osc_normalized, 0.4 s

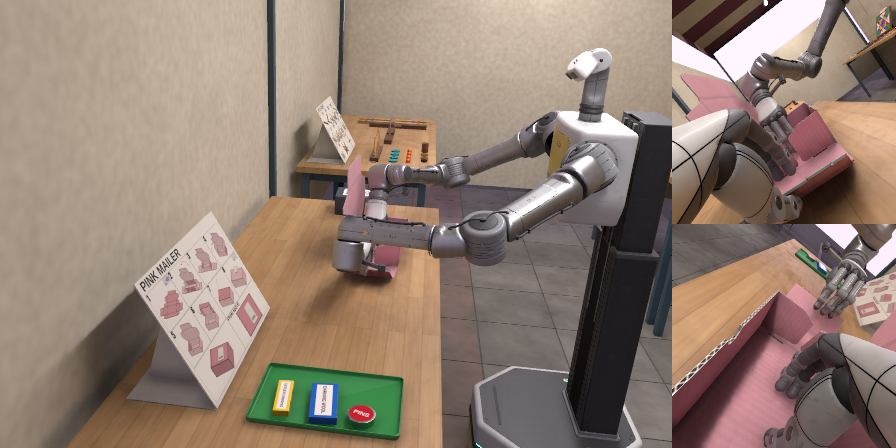R 640 -2 19, 0 0 -100, 8 100 0, 42, tips 14 21 134, 25 79 135, 7 80 135, -11 81 132. L 655 232 50, -4 -54 -84, 6 84 -54, 23, tips 15 -30 134, 24 -67 136, 6 -71 136, -12 -70 131. Base. Camera 524 1815 784, 13 -93 -36, -99 -15 3

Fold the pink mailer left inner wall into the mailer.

[0.000, 0.000, 0.000, 0.000, 0.000, 0.000, 0.10, 0.000, 0.000, 0.000, -0.001, 0.006, 0.000, 0.000, 0.000, 0.000, 0.000, 0.000, 0.000, -0.004, -0.091, 0.027, 0.297, -0.027, -0.003, 0.70, -0.001, 0.010, -0.004, 0.000, 0.043, 0.000, 0.000, 0.041, -0.001, 0.000, 0.038, 0.000, 0.000, 0.000, 0.000]
